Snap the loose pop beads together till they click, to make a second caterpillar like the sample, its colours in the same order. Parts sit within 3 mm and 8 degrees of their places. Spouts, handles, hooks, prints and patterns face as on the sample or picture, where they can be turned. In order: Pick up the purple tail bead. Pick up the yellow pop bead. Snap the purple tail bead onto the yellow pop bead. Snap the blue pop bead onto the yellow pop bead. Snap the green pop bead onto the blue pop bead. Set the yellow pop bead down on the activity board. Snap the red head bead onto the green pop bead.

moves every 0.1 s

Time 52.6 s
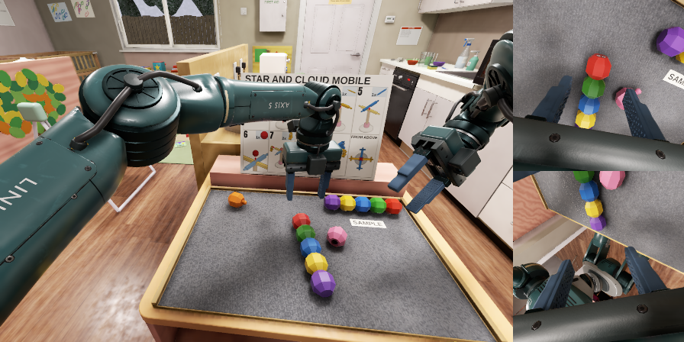C532 R563565327434568466571571504064e555505290 L524582349500600500600500509064e464521305

hold
hold
hold
hold
hold
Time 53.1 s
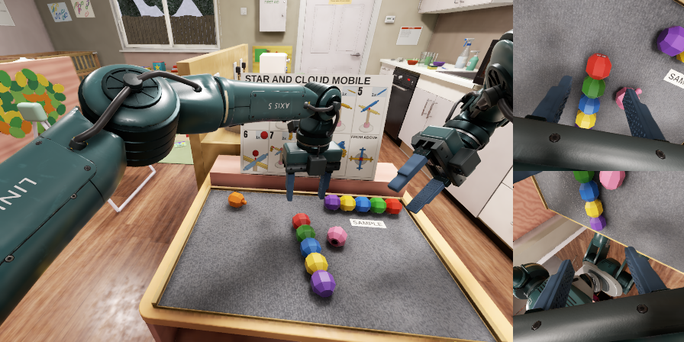C532 R563565327434568466571571504064e555505290 L524583349500600500600500509064e464521305

hold
hold
hold
hold
hold
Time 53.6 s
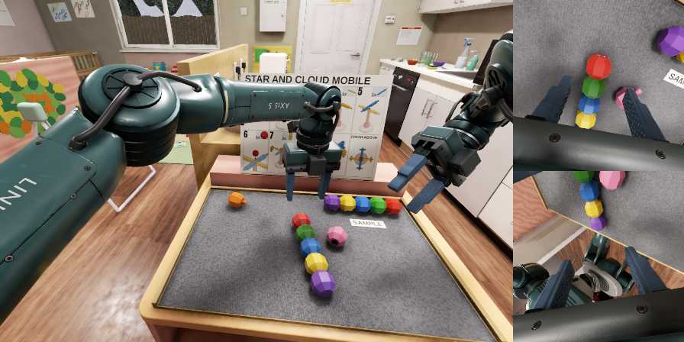C532 R563565327434568466571571504064e555505290 L524583349500600500600500509064e464521305

done
